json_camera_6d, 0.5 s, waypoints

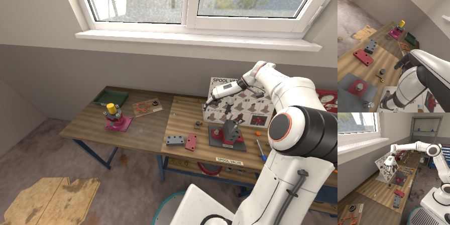R 295 -14 711, -2 70 71, -98 -15 13, 79, tips 22 -2 177, 22 133 178, 9 62 106, -14 57 94, -30 55 85. Base. Camera 687, 0 -69 -73
{"arm": {"position": [0.295, -0.014, 0.711], "rotation": [-0.198, 0.697, -0.689, -0.980, -0.152, 0.128], "gripper": 0.079, "thumb": [0.022, -0.002, 0.177], "index": [0.022, 0.133, 0.178], "middle": [0.009, 0.062, 0.106], "ring": [-0.014, 0.057, 0.094], "little": [-0.030, 0.055, 0.085]}, "base": [0.000, 0.000, 0.000]}

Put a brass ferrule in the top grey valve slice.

{"arm": {"position": [0.239, -0.024, 0.753], "rotation": [-0.425, 0.599, -0.679, -0.904, -0.318, 0.285], "gripper": 0.048, "thumb": [0.022, 0.020, 0.177], "index": [0.022, 0.111, 0.175], "middle": [0.009, 0.062, 0.106], "ring": [-0.014, 0.057, 0.094], "little": [-0.030, 0.055, 0.085]}, "base": [0.000, 0.000, 0.000]}
